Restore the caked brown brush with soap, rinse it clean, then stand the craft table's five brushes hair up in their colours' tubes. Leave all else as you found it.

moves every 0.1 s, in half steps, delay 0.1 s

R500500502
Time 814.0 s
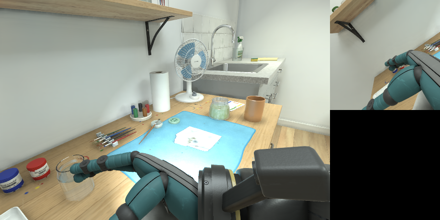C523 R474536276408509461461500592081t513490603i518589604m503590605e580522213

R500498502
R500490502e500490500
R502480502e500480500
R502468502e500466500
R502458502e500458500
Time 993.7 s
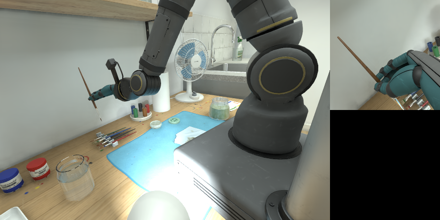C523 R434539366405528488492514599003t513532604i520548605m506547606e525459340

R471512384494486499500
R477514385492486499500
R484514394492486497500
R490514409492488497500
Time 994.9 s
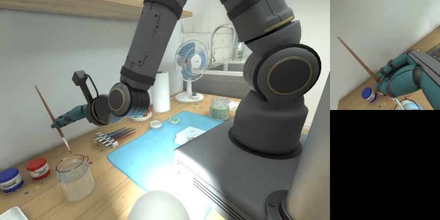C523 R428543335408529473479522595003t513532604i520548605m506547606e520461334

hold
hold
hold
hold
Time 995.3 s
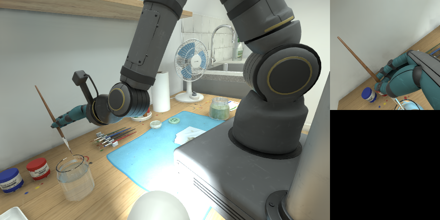C523 R428543335408529473479522595003t513532604i520548605m506547606e520461334

R500508500
R498522498
R495544495500500502500
R495562495
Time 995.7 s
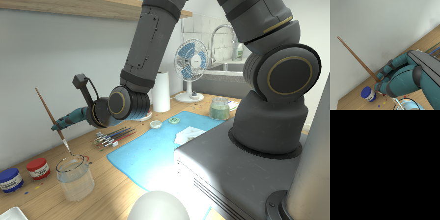C523 R428546335408529474479522595003t513532604i520548605m506547606e517463335

R494572497
R498572500
R500558500
R504542503
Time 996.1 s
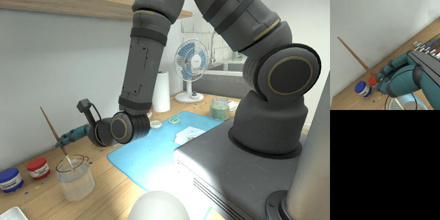C523 R427559334408528473479522595003t513532604i520548605m506547606e506472336

R507522507
R508508511
R512500502
R510498487
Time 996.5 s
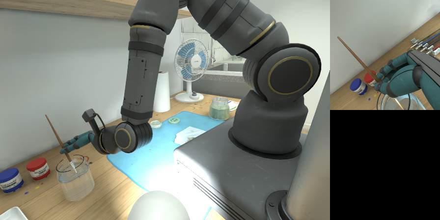C523 R428562335408528474479522595003t513532604i520548605m506547606e505474337

R497498481
R482498487
R477500507
R484500522
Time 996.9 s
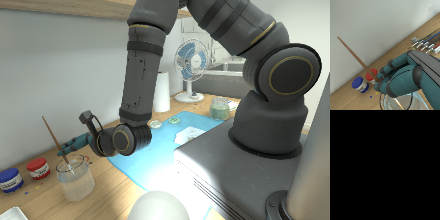C523 R426562333408528474479522595003t513532604i520548605m506547606e504474336

R506500527
R523498520
R527498498
R517498480
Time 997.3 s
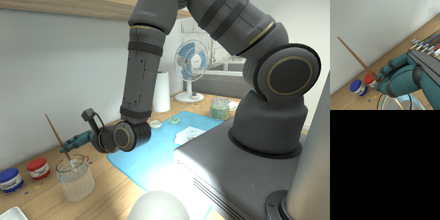C523 R428562336408528474479522595003t513532604i520548605m506547606e505473337

R496498475
R480498485
R477500507
R484500524e498502502
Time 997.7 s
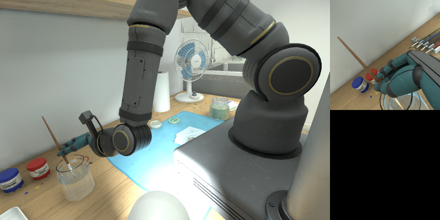C523 R426562333408528473479522595003t513532604i520548605m506547606e504474336

R506500527
R522498518
R527498498
R517498482
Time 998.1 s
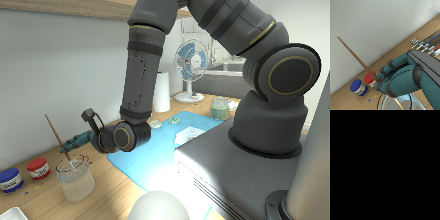C523 R428562336408528473479522595003t513532604i520548605m506547606e504474337

R495498477
R480498485
R477500505
R486500522
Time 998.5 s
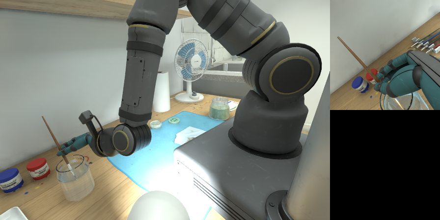C523 R427562332408528474479522595003t513532604i520548605m506547606e504474335

R506500527
R522498518
R527498498
R517498482
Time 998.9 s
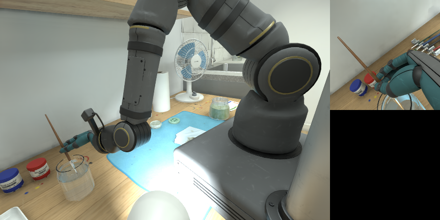C523 R428562336408528474479522595003t513532604i520548605m506547606e505473337

R495498477
R480498485
R486500500
R498498512
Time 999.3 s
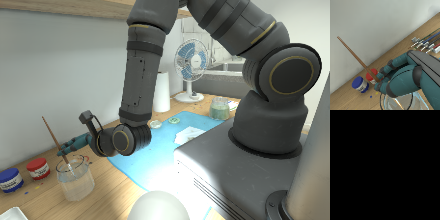C523 R427562332408528473479522595003t513532604i520548605m506547606e504474335

R508490515
R506476511
R503456505
R500438502
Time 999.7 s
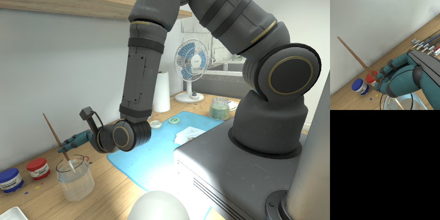C523 R427558334408528473479522595003t513532604i520548605m506547606e507471336

R500426502
R502426502
R502438502
R502456500
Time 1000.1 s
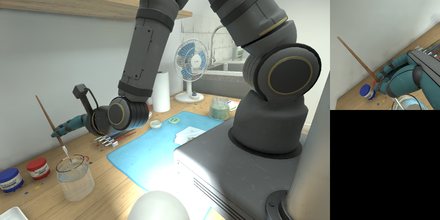C523 R427547334408528474479522595003t513532604i520548605m506547606e514465335

R500476502
hold
hold
hold
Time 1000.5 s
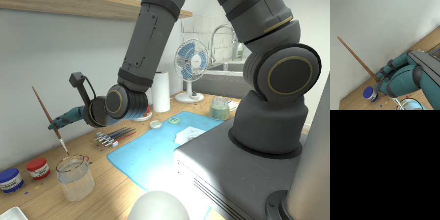C523 R427543334408528473479522595003t513532604i520548605m506547606e519462334

hold
R502494500502500498500
R502488502507500495500
R502480502514502488500
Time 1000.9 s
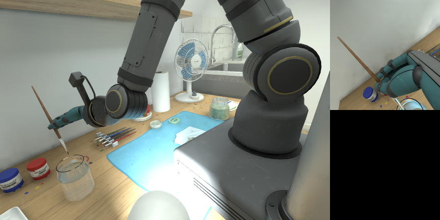C523 R427543334408530474479521596003t513532604i520548605m506547606e519461334

R501474504519502483500
R501474504524504475500
R503476509527504472500
R504482511529502468500
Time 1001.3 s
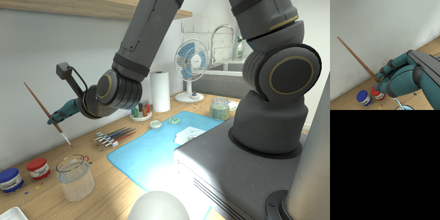C523 R428539335413545481483510598003t513532604i520548605m506547606e524459331

R506490515528502466500
R509496520528502466500
R510500524528504464500
R512502530528502464500
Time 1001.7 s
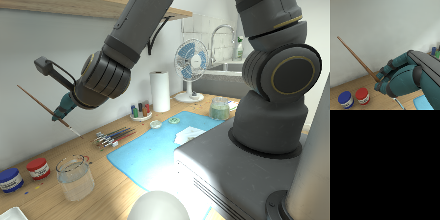C523 R429538338422562490485498599003t513532604i520548605m506547606e526458330

R513506536526502464500
R514508543524502463500
R515510547524502461500
R516508551524502461500
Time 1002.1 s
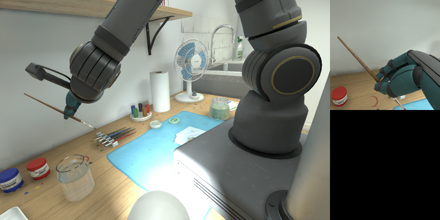C523 R432540344438578502485486598003t513532604i520548605m506547606e526458331

R518510555524502461500
R519510560524502461500
R519510564522502461500
R520510568523502459500
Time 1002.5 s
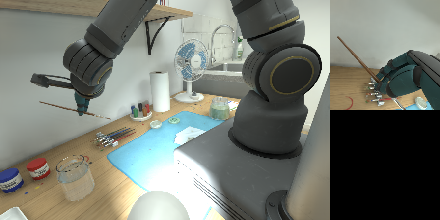C523 R435542354458590515481475595003t513532604i520548605m506547606e524459332

R520510570521500459500
R521510572521500459500
R523510576520500461500
R520508578520500461500
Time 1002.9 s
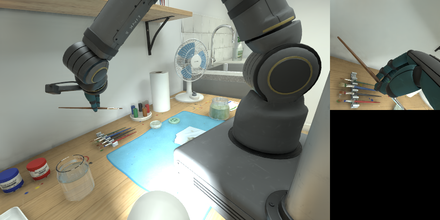C523 R440545368485595529474468591003t513532604i520548605m506547606e520461335

R522508580520498461500
R522506580520498461500
R524506583520498461500
R524506583518498460500
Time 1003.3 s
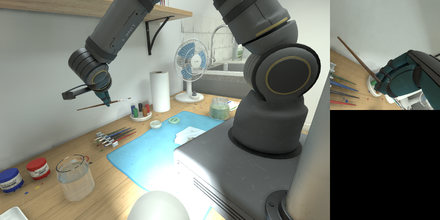C523 R445546383507591540464465587003t513532604i520548605m506547606e516464338

R523504585519498458500
R521504584518496460500
R522504582518496460500
R522504582518496460500
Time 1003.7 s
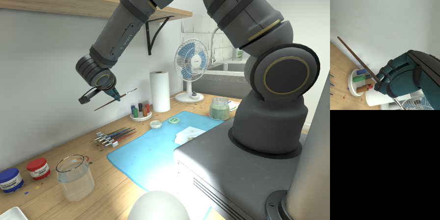C523 R449547398528582550454466582003t513532604i520548605m506547606e512468342

R524504583519496458500
R522504580519494458500
R524504581518494460500
R523504576518492460500
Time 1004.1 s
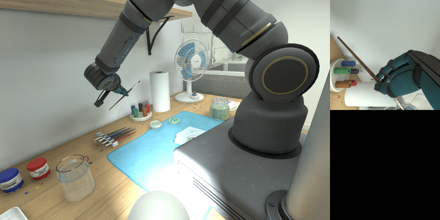C523 R454547412546566559443470577003t513532604i520548605m506547606e508473346

R521502574518492460500
R520502570518492460500
R520502568518492460500
R520504564518490460500e480530511
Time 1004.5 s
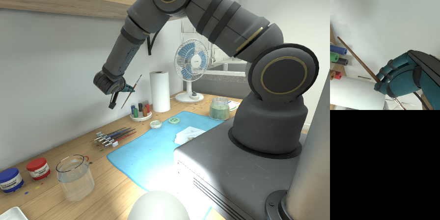C523 R458547425557546568434477571003t513532604i520548605m506547606e504478350

R519504560518490460500e480530509
R518506555516490460500
R516506551516490460500
R515510545518490462500
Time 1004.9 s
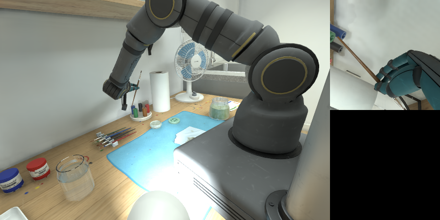C523 R461547435562524575425488565003t513532604i520548605m506547606e501484352

R516510539518488462500
R515514531516488464500
R514514524513490468500
R511512518512492478500
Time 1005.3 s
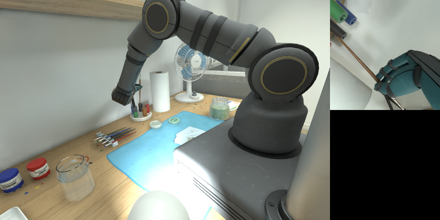C523 R463548441560505580420498560003t513532604i520548605m506547606e499487353

R508508513508494485500
hold
hold
hold
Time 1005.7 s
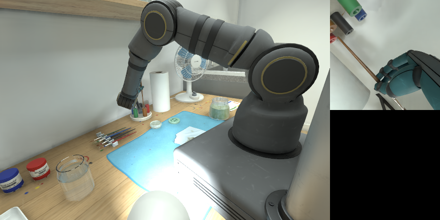C523 R464550443557495582418503557003t513532604i520548605m506547606e498490354

hold
hold
R502500500
hold
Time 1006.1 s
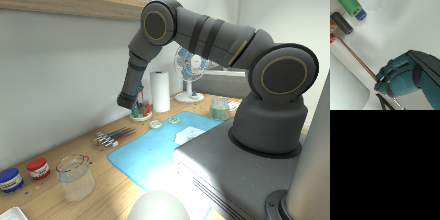C523 R464550443557496582418503557003t513532604i520548605m506547606e498490354

hold
R502502500
R502506500498500500500
R502512500
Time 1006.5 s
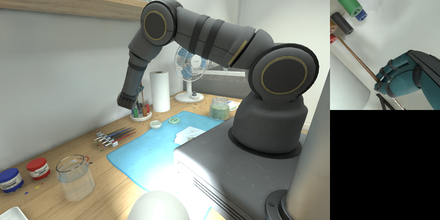C523 R464550443557496582418503557003t513532604i520548605m506547606e498490354

R504518503
R504526503498500500500
R502532502
R502540500
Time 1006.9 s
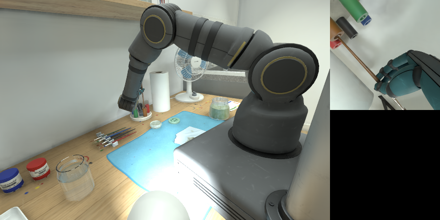C523 R464554443557496582418504557003t513532604i520548605m506547606e497493355

R502546500
R502546500
R500542500
R502530500
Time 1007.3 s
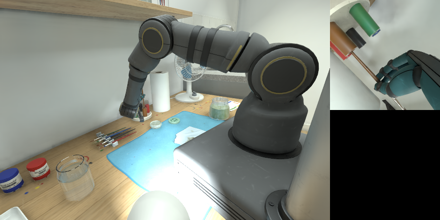C523 R464562443557497582418504557003t513532604i520548605m506547606e495499356

R502520500
hold
hold
hold
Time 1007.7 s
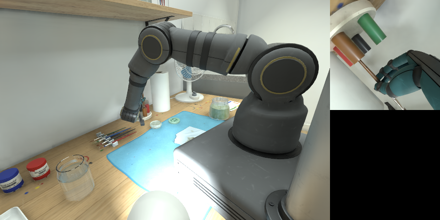C523 R464565443557497582418504557003t513532604i520548605m506547606e495501356

Rt501504499i500498499m500498499
Rt500501500i500499500m500499500
Rt500499500i500501500m500501500
Rt500499500i500502500
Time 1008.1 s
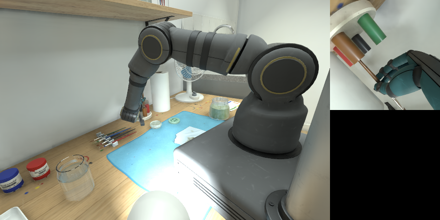C523 R464565443557497582418504557005t513531605i520548605m506548606e495501356

Rt500498500i500502500m500502500
Rt500498500i500503500m500503500
Rt500497500i500503500m500505500
Rt500497500m500503500
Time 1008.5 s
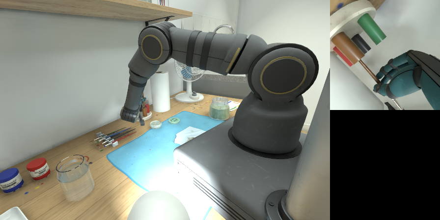C523 R464565443557497582418504557010t513529605i520551605m506551606e495501356

hold
Rm500500499
R500500500
R498500498
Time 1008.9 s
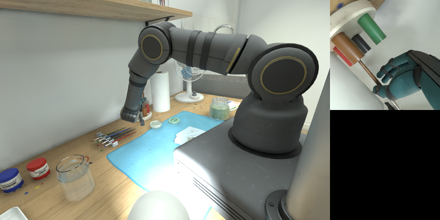C523 R464565443557497582418504557013t513527605i520552605m506552605e495501356

R493498491
R487492480497500504500
R480484471495500507500
R477478464490498515500
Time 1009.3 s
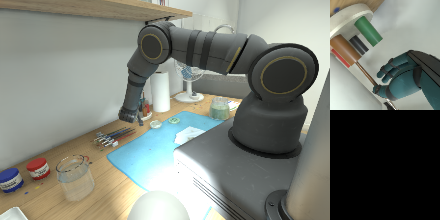C523 R462564440557499582418503557013t513527605i520552605m506552605e494500355

R476474462484496522500
R479476464479496529500
R483480469477494533500
R486490474475494533500
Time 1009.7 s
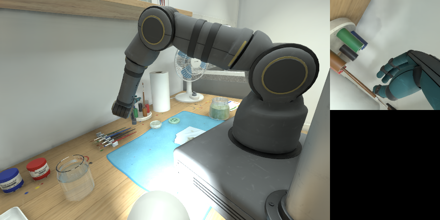C523 R458561434554516583417496555013t513527605i520552605m506552605e497491352

R488498474475494533500
R488504474473494532500
R488508472473494532500
R486512472471494532500
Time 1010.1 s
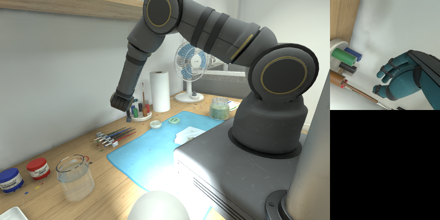C523 R455562429545539580416488553013t513527605i520552605m506552605e501484352

R485516469471494532500
R485518469469494532500
R485520467469492530500
R481520467467492527500
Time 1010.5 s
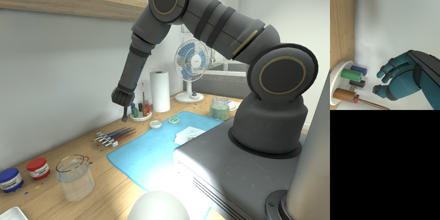C523 R452566422532561573417481552013t513527605i520552605m506552605e504479353

R479518466467492527500
R477518464465494527500
R477516464465494527500
R476516462464496525500
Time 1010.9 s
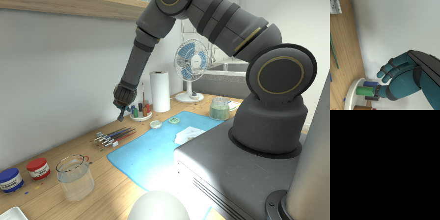C523 R447570416518578560418478553013t513527605i520552605m506552605e508477354

R475514464464496523500
R473512465462496522500
R473510467462496520500
R474508470462498520500
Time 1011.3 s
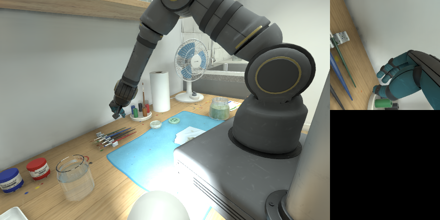C523 R442572408505591541420479556013t513527605i520552605m506552605e510475356

R474508472461500518500
R477512476461502518500
R479516481459502516500
R486520488463504515500
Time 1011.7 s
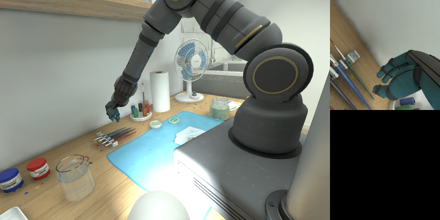C523 R438574403496598521422484560013t513527605i520552605m506552605e511475358

R489522492468504511500
R492520497476504508500
R496516499483502505500
R498508502
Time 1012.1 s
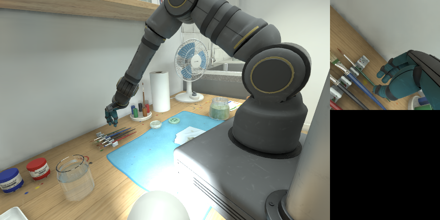C523 R435578401490599503424490564013t513527605i520552605m506552605e512478363

hold
hold
hold
R502504500
